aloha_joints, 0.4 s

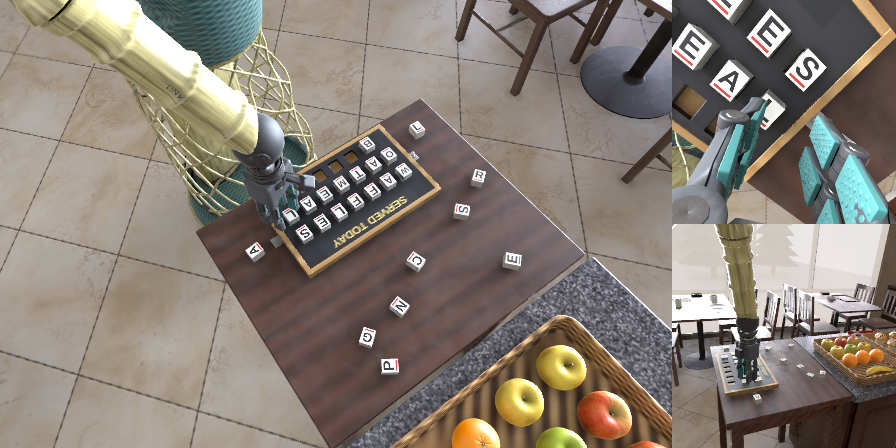R joints 145 28 3 129 -62 -27 38, 553 -315 946, 0 1 -100, 13 -99 -1, 41. Torso joints 691. Base. Camera 950 -596 1768, -31 35 -89, 80 60 -4
[2.533, 0.482, 0.049, 2.258, -1.086, -0.470, 0.659, 0.37, 0.691, 0.000, 0.000, 0.000]

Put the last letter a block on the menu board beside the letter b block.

[2.543, 0.520, -0.113, 2.222, -1.052, -0.408, 0.807, 0.37, 0.691, 0.000, 0.000, 0.000]
